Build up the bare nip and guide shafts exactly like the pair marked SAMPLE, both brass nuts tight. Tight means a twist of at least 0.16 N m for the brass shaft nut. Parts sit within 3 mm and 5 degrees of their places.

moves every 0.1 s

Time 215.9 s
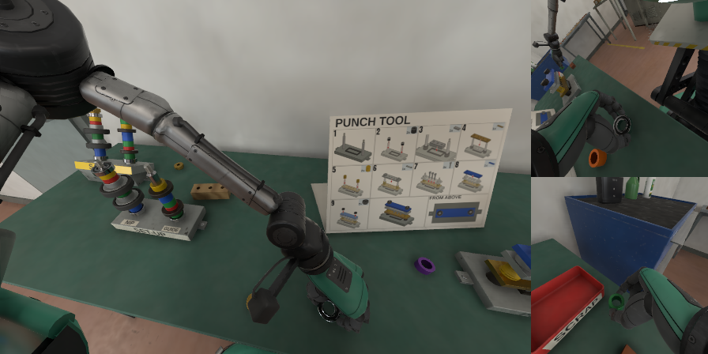C543 R720599253492587549599500517014t515525624i516565625m506545563r490542556l478541551e625536193 L527601267500600500414500550034t515479624i524431625m505430625r490458556l478459552e441505301 E513533

hold
hold
R488484511500494500500 L496494516500494500500e488495497
R476469522500488500500 L492489533500487500500
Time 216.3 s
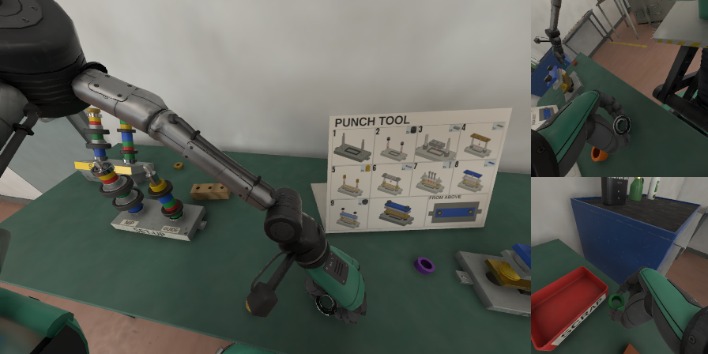C543 R716595256489587549598500522014t515525624i516565625m506545563r490543556l478541551e624536192 L525600272500600500411500545034t514479624i524431625m505430625r490457556l478458551e439504300 E513533

R469462528500485500500 L488487544500482500500
R467464529500485500500 L486490547500481500500
R466468530500484500500 L487490548500482500500e476494491
R465471530500484500500 L488490548500482500500e480494491
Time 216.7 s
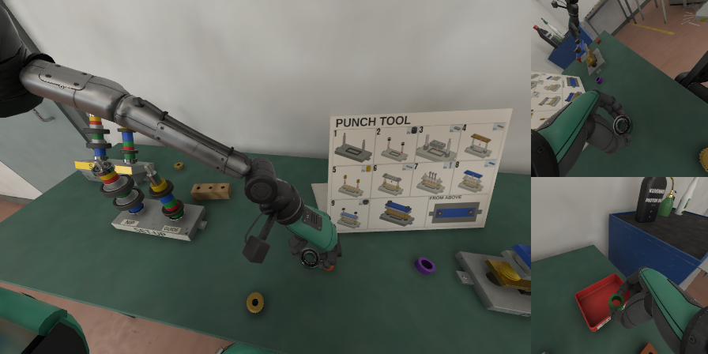C543 R702581268479587545590500543014t515525624i516565625m506545563r490543556l478541551e623533186 L520596291500600500402500520034t514479624i524431625m505430625r490457556l478458551e427502297 E513533

R462474529500484500500 L489490549500482500500e480501494
R459476529501484501500 L488490549501482500500e478511497
R457481529501483501500 L487491548501482501500e478517499
R456485529500482500500 L487491549501482501500e480517499
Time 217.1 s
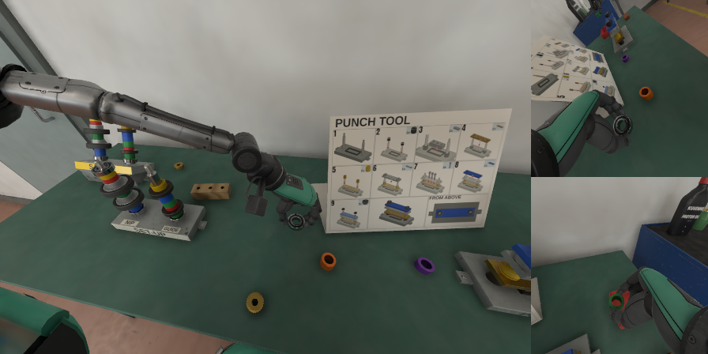C543 R687573279470587540580500560014t515525624i516565625m506545563r490543556l478541551e623532186 L516592309500600500400500497034t514479624i524431625m505430625r490457556l478458551e418506296 E513533

R455490529500482500500 L487490549500482500500e484520500
R453495528500482501500 L487490549500481500500e488516500
R452499526500482501500 L487491549501481500500e496506500
R452502525501482500500 L488490547501482500500e502497500
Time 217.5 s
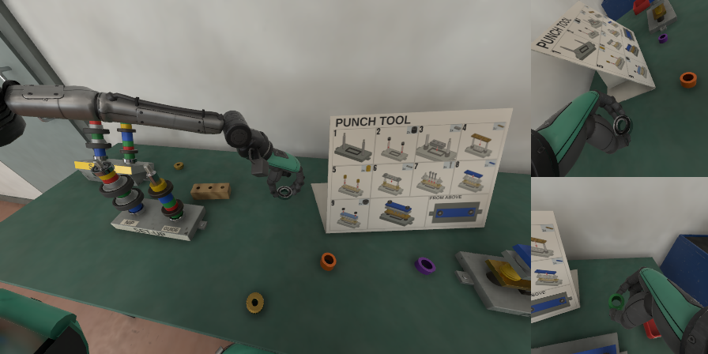C543 R665571292460587529559500581014t515525624i516565625m506545563r490543556l478541551e623532188 L510588333500600500406500467034t514479624i524431625m505430625r490457556l478458551e413512295 E513533

R451507523501482500500 L490492538501486500500
R451511522500483500500 L493494528501489500500
R451514520500483501500 L496497515
R451515519500483501500 L498498506500498500500
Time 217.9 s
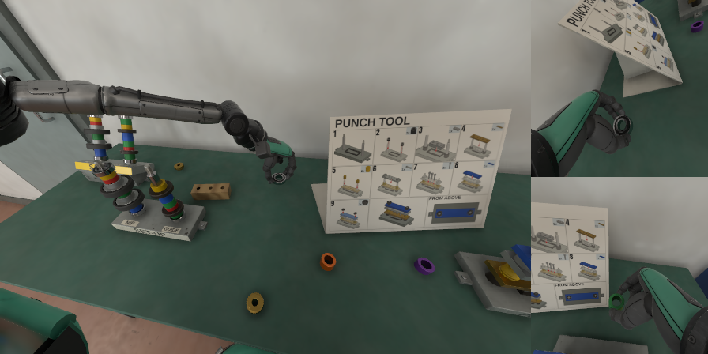C543 R644576301454587519537500593014t515525624i516565625m506545563r490543556l478541551e624533191 L507586343500600500411500455034t514479624i524431625m505430625r490457556l478458551e414512296 E513533

R450515517500483500500
R449514515500483500500
R448512512500484500500
R447511510500484500500
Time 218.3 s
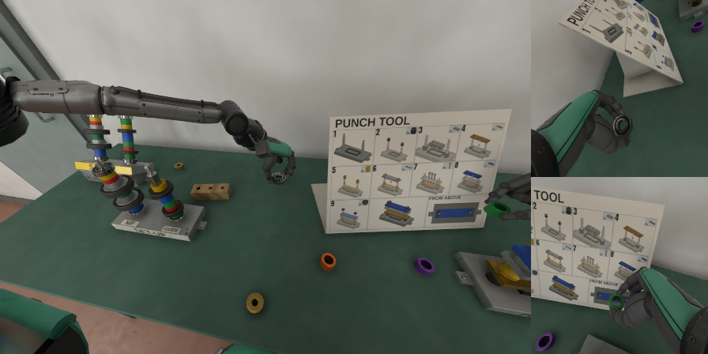C543 R622582307451587507513500599014t515525624i516565625m506545563r490543556l478541551e625535197 L507586343500600500411500455034t514479624i524431625m505430625r490457556l478458551e413512296 E513533

R447510508500483500500
R446509505500482501500
R445507503500482501500
R445505501500482500500
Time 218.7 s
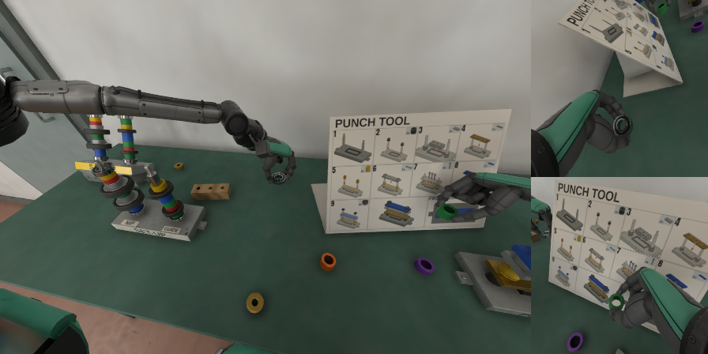C543 R599586308450587494488500599014t515525624i516565625m506545563r490543556l478541551e626537203 L507586343500600500411500455034t514479624i524431625m505430625r490457556l478458551e413512296 E513533

R446504498500482500500t504524493i503479493
R446503496500482500500
R445501494500482500500e500501519
R445500492500482500500
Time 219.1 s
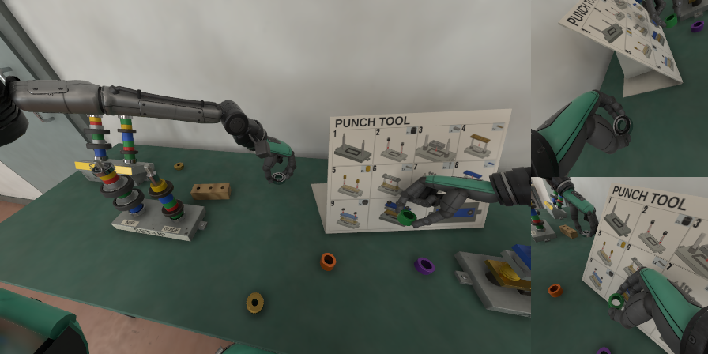C543 R576587306454587481462500592014t516526624i516566626m506545563r490543556l478541551e626538211 L507586343500600500411500455034t514479624i524431625m505430625r490457556l478458551e413512296 E513533

R446498490500483500500
R448499489500484501500
R457498490500486501500
R468498492500490500500
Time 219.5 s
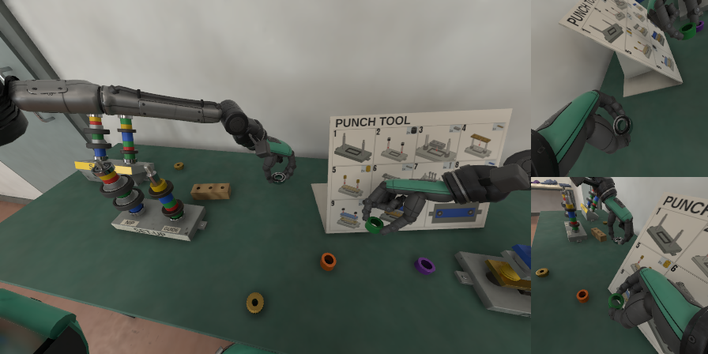C543 R557586302459587471443500582014t517526624i516566626m506545563r490543556l478541551e625540220 L507586343500600500411500455034t514479624i524431625m505430625r490457556l478458551e414512296 E513533

R483499495500495500500
R494499498
hold
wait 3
R500500500
